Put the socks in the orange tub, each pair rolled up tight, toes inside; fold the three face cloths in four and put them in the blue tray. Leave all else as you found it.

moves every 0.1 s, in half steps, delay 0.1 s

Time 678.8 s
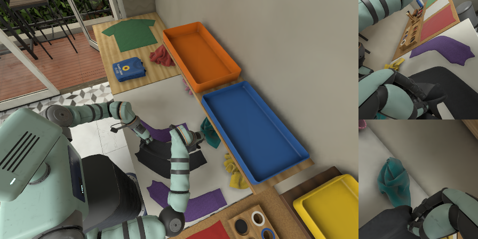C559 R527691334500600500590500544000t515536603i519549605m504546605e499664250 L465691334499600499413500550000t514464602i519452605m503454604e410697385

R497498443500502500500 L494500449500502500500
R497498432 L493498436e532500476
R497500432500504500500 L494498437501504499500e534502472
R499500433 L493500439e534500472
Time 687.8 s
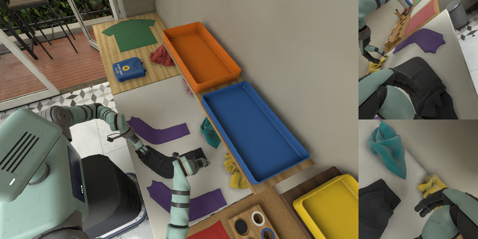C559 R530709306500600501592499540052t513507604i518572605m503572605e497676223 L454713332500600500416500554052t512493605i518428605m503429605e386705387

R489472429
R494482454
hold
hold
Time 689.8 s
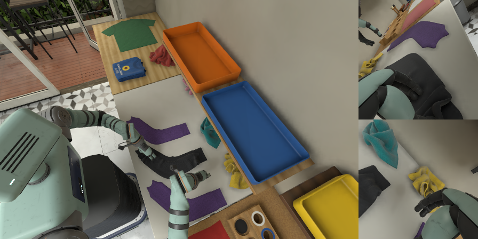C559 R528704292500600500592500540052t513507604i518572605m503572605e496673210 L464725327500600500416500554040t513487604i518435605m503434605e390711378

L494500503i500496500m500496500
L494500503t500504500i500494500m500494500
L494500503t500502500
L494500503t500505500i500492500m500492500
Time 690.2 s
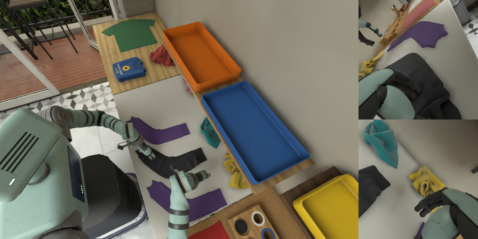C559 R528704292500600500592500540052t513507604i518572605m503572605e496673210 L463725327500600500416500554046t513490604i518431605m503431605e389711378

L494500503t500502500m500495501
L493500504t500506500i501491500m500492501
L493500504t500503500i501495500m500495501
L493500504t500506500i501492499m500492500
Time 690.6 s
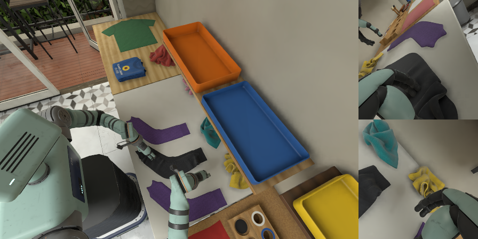C559 R528704292500600500592500540052t513507604i518572605m503572605e496673210 L462725328500600500416500554057t513494604i518424605m503424605e388711379

L493500504t500504500i500495500
L494500503t500506500i500493499m500492500
L494500503t500504500i500496500
L494500503t500505500i500495499m501493500
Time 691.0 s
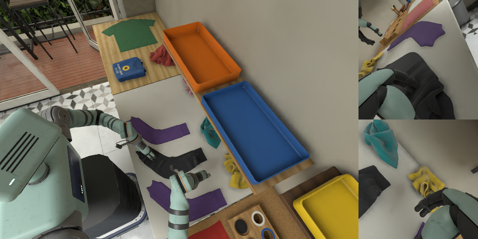C559 R528704292500600500592500540052t513507604i518572605m503572605e496673210 L461725329500600500416500554070t513500604i518416605m503417605e386710379

L493500504t500504500
L493500504t500505500i500496499m500494500
L493500501i499498500
L493500501t500504499i499500500m500495500
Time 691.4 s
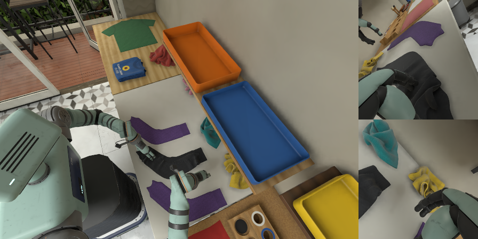C559 R528704292500600500592500540052t513507604i518572605m503572605e496673210 L460725329500600500416500554081t512506604i518411604m504410605e385710380

L493500504i500502501m500497500
Lm500499500
Li500502501m500501501
Lm500503501
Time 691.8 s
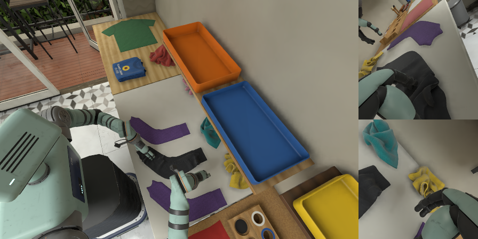C559 R528704292500600500592500540052t513507604i518572605m503572605e496673210 L459725330500600500416500554081t512509604i518410604m504406605e384710380

Lm500504501
Li500502501m500505501
Lm499505501
Lm499506501
L497500500500500500500
L499500501497496497500m500506500
L498502504497494494500t500498501i500503501
L500502503499496496500
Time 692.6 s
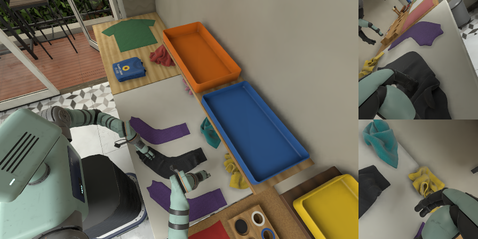C559 R528704292500600500592500540052t513507604i518572605m503572605e496673210 L459725330502600499415502553081t512509603i518412605m503411605e383710380

L501500499499498499500t500495501i500503501m500504501
L503500497t500494502i500501501m500502501
L504500499t500491502i500503501m500503501
L504500499t500495500i500502500m500505500
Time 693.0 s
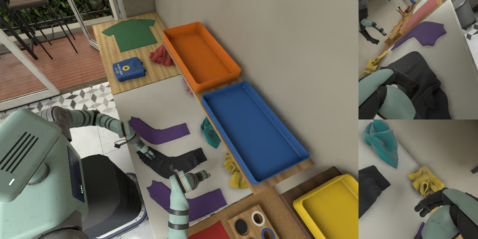C559 R528703292500600500592500540052t513507604i518572605m503572605e496673210 L460726330504600498414505551080t512507604i518415606m503414605e381711379

L504500496t500496500i500501499
L504500496t500497499i500500499m500505500
L503500497t500497500i500501499m500505500
L503500497t500496500i500504498m500505500
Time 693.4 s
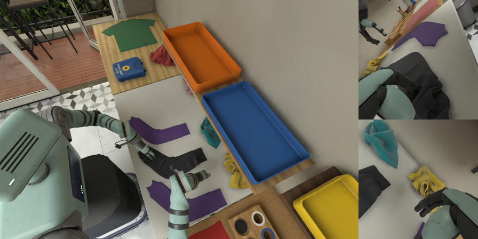C559 R528704292500600500592500540052t513507604i518572605m503572605e496673210 L461726329504600497414505551069t512501605i517420607m503418605e383711379

L503500497t500495500m500505500
L503500497i500491498m500505500
L503500497t500496500m500505500
L503500497t500495500m500505500
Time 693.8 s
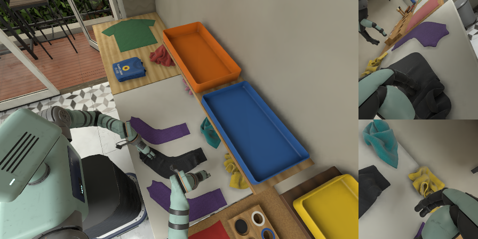C559 R528704292500600500592500540052t513507604i518572605m503572605e496673210 L462726329504600497414505551062t513497605i517422606m503423605e384712378

L503500497m500505500
L503500497t500495500m500505500
L503500497t500496500m500505500
L503500497t500496500m500505500
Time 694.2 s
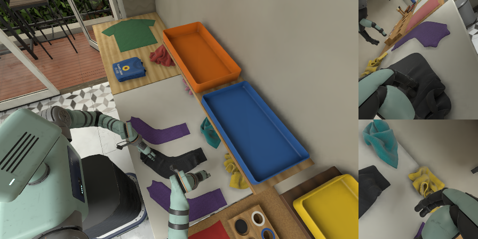C559 R528704292500600500592500540052t513507604i518572605m503572605e496673210 L463726328504600498414505551060t512493604i517415605m503428605e385712378

L503500497t500496500m500505500
L503500497t500496500m500505500
L502498496t500494500
L502498496t500491500m500504500
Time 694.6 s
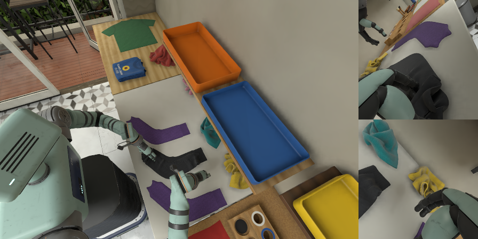C559 R528704292500600500592500540052t513507604i518572605m503572605e496673210 L464726327504600498414505551054t513490604i517415605m504432605e386712377

L503500497t500490500m500507501
L503498497t500501500i500499500m500500501
L503498497t500498499i500504501m500501500
L503500497t501495498i500507501m500503499
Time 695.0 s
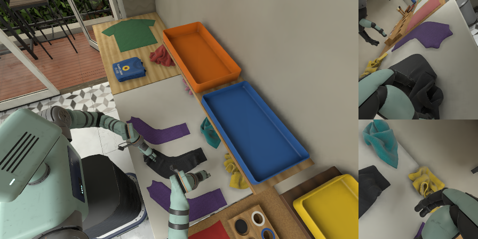C559 R528704292500600500592500540052t513507604i518572605m503572605e496673210 L465725327504600498414505551044t513482605i517415605m503437605e388712377

L503500497t501493499
L503498497
L503498497t500497500i500503500
L500498497499500499500t500498500i500503500m500501501
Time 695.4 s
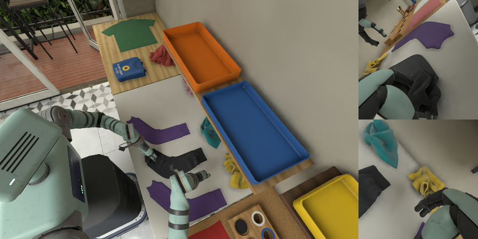C559 R528704292500600500592500540052t513507604i518572605m503572605e496673210 L466725326504600498414505551035t513478603i517420606m504440604e389712376

Lt500498500i500503500
Lt500498500i500503500m500502501
Lt500497500i500503500m500502500
Li500503500m500502500
Lt500497500i500503500m500502500
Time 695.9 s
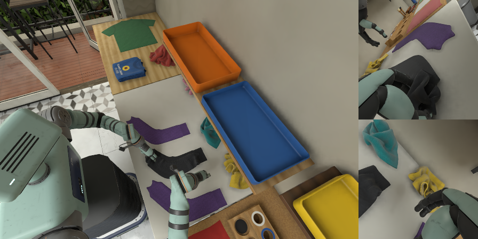C559 R528704292500600500592500540052t513507604i518572605m503572605e496673210 L466725326505600497414506551029t513474603i517424606m504442605e389712376

Li500503500m500502500
Lt500498499m500502500
Lt500498499i500503500m500502500
Lt500498499m500502500
hold
Li500502500
Lt500499500
hold
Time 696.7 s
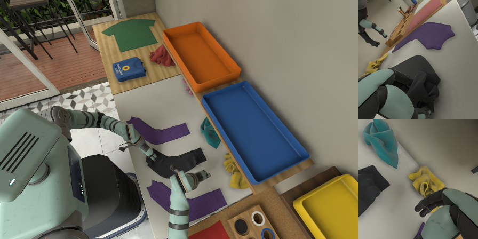C559 R528704292500600500592500540052t513507604i518572605m503572605e496673210 L466725326505600497414505551021t514470603i517428606m504447604e389712376

Li500502500m500501500
Lt500499500
hold
Lt500498500i500502500m500501500
Lt500497500i500504500m500502500
L496500501t501491497i500508499m500504499
L493500504t501487495i500511499m500505498
L491498505t501491497i500508499m500505499
L491498505t500495499i500504500m500504500
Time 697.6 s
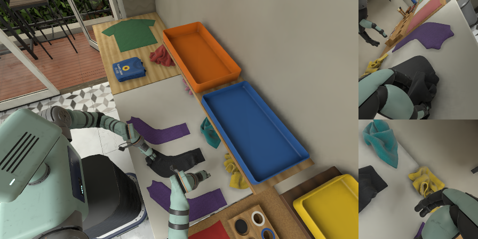C559 R528704292500600500592500540052t513507604i518572605m503572605e496673210 L465726326505600497414506551010t514464601i517435605m503449604e388712376

L493500504t499501500m500501500
L493500501t499508502i500504500m500497500
L493500501t499518503i501501500m500489501
L493500504t499513502i501506500m500493501
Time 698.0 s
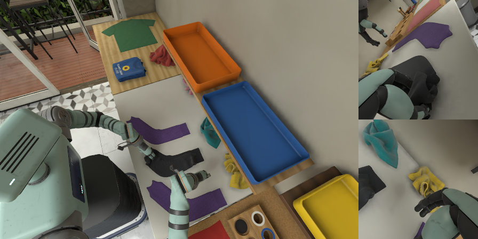C559 R528704292500600500592500540052t513507604i518572605m503572605e496673210 L464725327505600497414506551014t514469603i517437605m503448604e386712377

L493498504t499514501i501500500m500488501
L491500502t500504500i500504500m500493501
L491500502t500507500i499497500m500488500
L493500501t500502500i499501500m500493501e496504496
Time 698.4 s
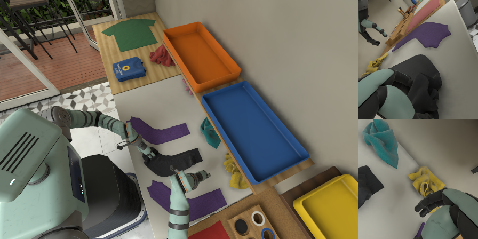C559 R528704292500600500592500540052t513507604i518572605m503572605e496673210 L463725328505600497414506551033t513483604i518437606m503438605e385712378

L494500503t500507500i499495500m501489500
L493500504t500502500i500498499m501494500
L493500504t500507500i500493499m501489499
L494500503t500503500i500497499m500494500
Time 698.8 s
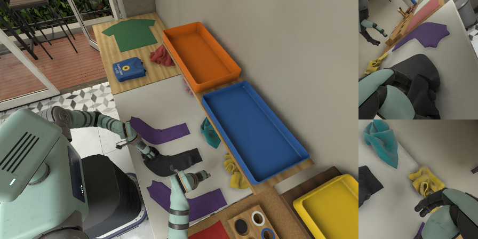C559 R528704292500600500592500540052t513507604i518572605m503572605e496673210 L462725328505600497414506551044t513487604i518432605m504429605e384712378

L493500501t500510500i500492500m500490500
L491500502t500507500i500496500m500496500
L493500504t500512500i500491500m500492500
L493500504i499495500m500497500
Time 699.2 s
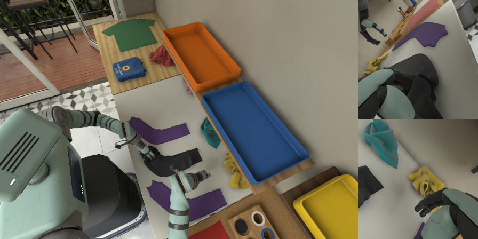C559 R528704292500600500592500540052t513507604i518572605m503572605e496673210 L461726329504600497414505551058t513493605i518425605m504421605e382712378

L493500504t500512499i499492500m500494500
L494500503t501511499
L494498503t501510498i500494499m500496500
L491498502t501509498i500495499m500495500
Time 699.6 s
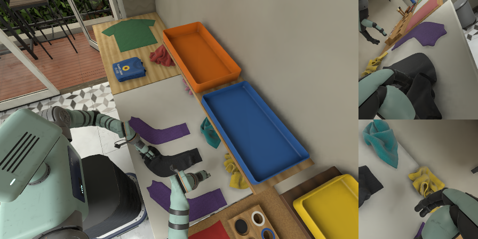C559 R528704292500600500592500540052t513507604i518572605m503572605e496673210 L460726330504600497414505551079t513506604i517416605m504415605e381712379

L491498502t500502500m500497500
L494498503t499499501i500499501m500496500
L494498503t499496501i500502501m500498500
L491498502t500498501i501501501m500498500
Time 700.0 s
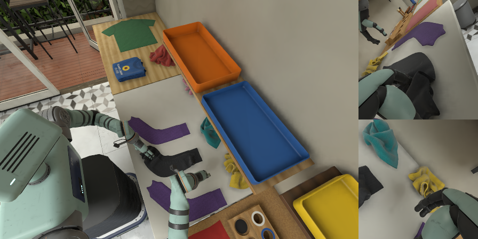C559 R528704292500600500592500540052t513507604i518572605m503572605e496673210 L458726331505600497414505551081t513510603i517411604m504410605e379711379

L491498502t500501500i501500500m500498500
L494498503t500501500i501498499
Lm499500501
Li500499500
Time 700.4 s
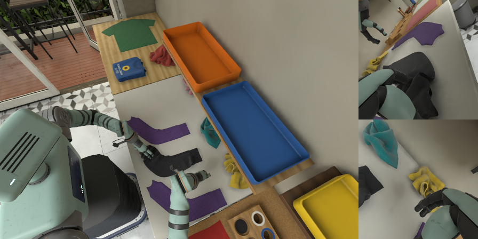C559 R528704292500600500592500540052t513507604i518572605m503572605e496673210 L457726331505600497414505551081t513509604i518412604m504408605e378711380

Lt500501500m499502501
Lm500503500
Li500501500
L497498500m500503500
hold
Lm500502500
hold
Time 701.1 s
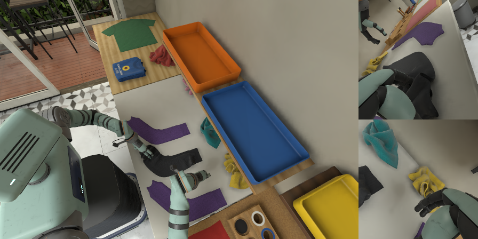C559 R528704292500600500592500540052t513507604i518572605m503572605e496673210 L457726331505600497414505551081t513510603i518412604m503411605e378711380

L501494499
L503488497
L504482496
L506480495
L500478497499500496500t500495501i500504501
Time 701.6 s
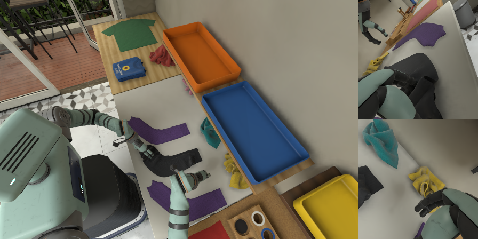C559 R528704292500600500592500540052t513507604i518572605m503572605e496673210 L458724331505600497414505551081t513510603i518412604m503412605e380710380

L490472504494500487500t500491502i500507502m500502500
L480468510490500480500t500495501i500505501
L475468512487500477500t500495500i500505500m500505500e435502491
L481474509488500481500m500505500e446512473
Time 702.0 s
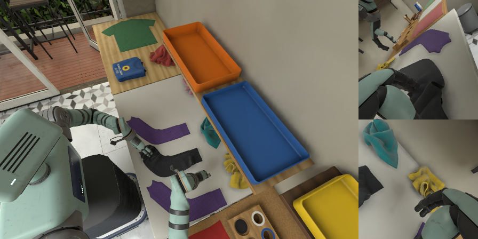C559 R528704292500600500592500540052t513507604i518572605m503572605e496673210 L457718331513599493415515551076t513504605i518417606m503413605e376710381

L490486504m500505500e471530445
L497496500t500494501i500504501e494542422
Lt500501500i500500501m500502500e504544410
Lt500501500i500499500e510538404
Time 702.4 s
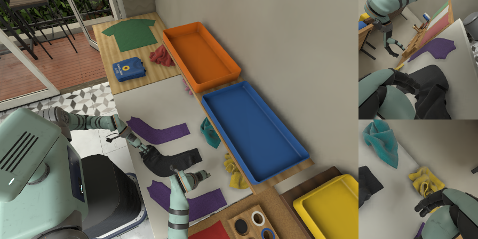C559 R528703293500600500592500540052t513507604i518572605m503572605e496673210 L455715333521597487417525550068t513500605i518421605m503419605e368715370

Le516532402
L496494501500500497500t500497499i500501499m500504500e513522413
L491482505495500488500t500496500i500504500m500505500e501514418
L487476509491500484500i500502500m500502500e517508368
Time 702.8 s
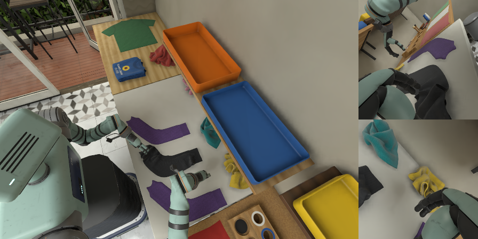C559 R528704292500600500592500540052t513507604i518572605m503572605e496673210 L455715333522597487417525550067t513500605i518420605m503420605e369722350

L490486507493500490500i500502500m500502500e525504382
L494496500e515498448
Li500501500e506500492
Li500501500
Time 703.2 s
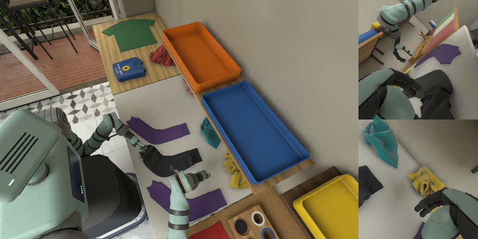C559 R528704292500600500592500540052t513507604i518572605m503572605e496673210 L453712334529594482419534548061t513497605i518424605m503424605e372723330

R493498501500498500500t500501500i500499500m500499500 L499498501500498500500t500498500i500503500m500503500
R471504510500488500500 L503500500503494503500i500502500m500501500e515498475
R448512517500478500500t500502500i500498500m500498500 L504502499503494506500t500492500i500505500m500503500e517498474
R438514521500474500500t500506500i500497500 L504504499501490507500t500497500m500504500e506500497
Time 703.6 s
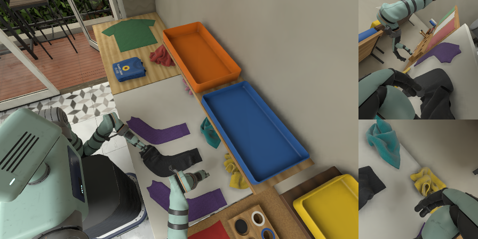C559 R526704293500600500590500543051t513508604i518571605m503571605e496673210 L454713334529594484418533547057t513496605i518426605m503426605e373723327

R437516523500474500500t500502500m500498500 L507506499502486509500t500496500i500505500m500505500e499502517
R435516524500472500500t500505500i500497500 L508508500504486510500t500497500i500505500m500505500e499504525
R435514524500472500500t500500501i500499500m500498500 L508508500507486510500i500505500m500505500e502502528
R435516521500472500500 L510508499507484510500t500496500i500505500m500505500e503502530
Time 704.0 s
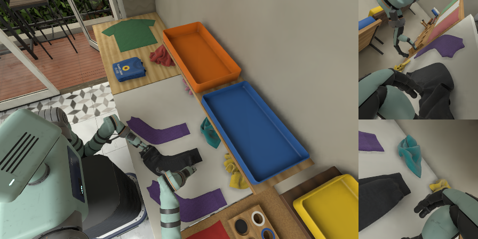C559 R513708298500600500580500561045t513511604i518568605m503569605e494677210 L455715334523596488412526540047t513491605i518431605m503431605e373723329

R435518521500472500500t500500501i500499500m500498500 L510508499504484510500t500496500i500505500m500505500e506502530
R437516523501472501500t500504500i500497500m500499500 L510508499504484510500t500496500i500505500m500505500e509502530
R437516523501474501500t500501500i500498500m500498500 L507508499504486510500t500496500i500504500m500505500e510500529
R437514523500474500500t500504499i500497500m500498500 L504512499502490509500t500496500e503500524
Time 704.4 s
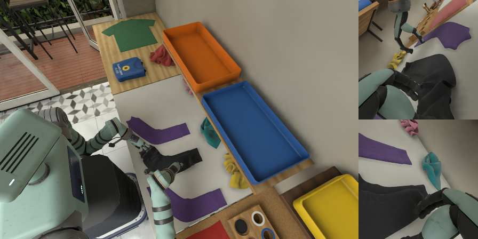C559 R499713303500600500565500576042t513512605i517567605m503567605e492682212 L458717334516599494406517530037t513487605i518437605m503437605e374724336

R441516521500474500500t500500499i501500500 L500518500503494506500t500498500i500502500m500501500e495500521
R463522512500484500500t500499500 L499520499501496504500t500491498i500506499m500503499e489500518
R487528504i500501500 L500518500500496503500t500498500i500501500m500501500e489498518
R497530500t500499500 L500512500t500492498i500505499m500503499e490498522
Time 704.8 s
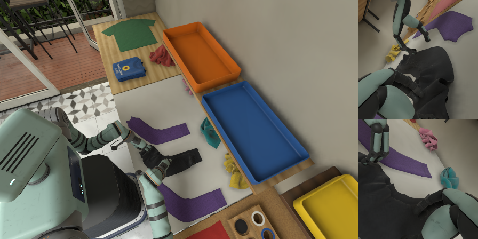C559 R488717308501600500551500586039t513514604i518565605m504566605e491686215 L458721334511599497404512524029t513482604i518441605m503440605e373724340

R497530500 L499508499t500502501i500498501m500499501e492498524
R500522500 L497506500i500498500e495498524
R499512499 L497504500e495498524
R499506499 L500504500t500501500e496496525
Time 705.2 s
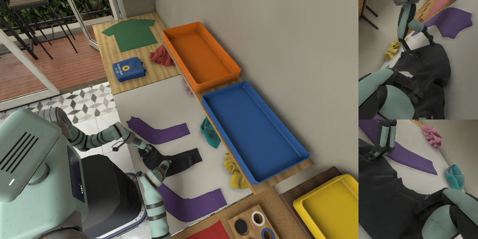C559 R487724308500600500551500586040t513513604i518566605m504566605e488690215 L458724334510599497403511524026t513480604i518442605m503441605e371723345

R499506499 L500504500e496496522
Le498498513
L497502500
hold
